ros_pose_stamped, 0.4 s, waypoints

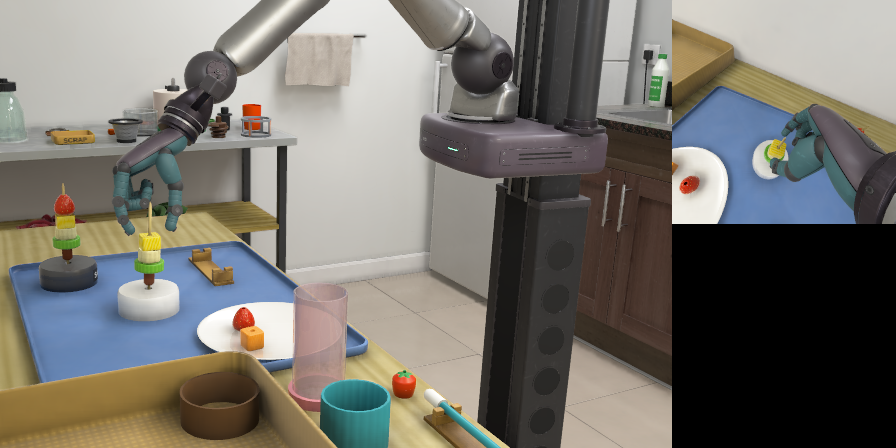R 712 263 129, -3 34 -94, 99 10 0, 25, tips 15 19 124, 15 75 125, 6 44 74, -10 39 65, -22 40 58. Camera 818 1317 420, -33 -91 -27, -94 33 3
pose: {position: {x: 0.7119, y: 0.2633, z: 0.1286}, orientation: {x: -0.661, y: -0.731, z: -0.115, w: 0.127}}
gripper: {position: 0.0251}
thumb: {thumb_x: 0.0151, thumb_y: 0.0191, thumb_z: 0.1241}
index: {index_x: 0.0154, index_y: 0.0748, index_z: 0.1251}
middle: {middle_x: 0.0058, middle_y: 0.0435, middle_z: 0.0737}
ring: {ring_x: -0.0095, ring_y: 0.0394, ring_z: 0.0645}
little: {little_x: -0.0217, little_y: 0.0400, little_z: 0.0581}

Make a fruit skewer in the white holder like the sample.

pose: {position: {x: 0.6640, y: 0.3138, z: 0.1493}, orientation: {x: -0.693, y: -0.700, z: -0.121, w: 0.121}}
gripper: {position: 0.0254}
thumb: {thumb_x: 0.0153, thumb_y: 0.0185, thumb_z: 0.1241}
index: {index_x: 0.0154, index_y: 0.0746, index_z: 0.1250}
middle: {middle_x: 0.0058, middle_y: 0.0436, middle_z: 0.0740}
ring: {ring_x: -0.0095, ring_y: 0.0404, ring_z: 0.0665}
little: {little_x: -0.0207, little_y: 0.0390, little_z: 0.0601}
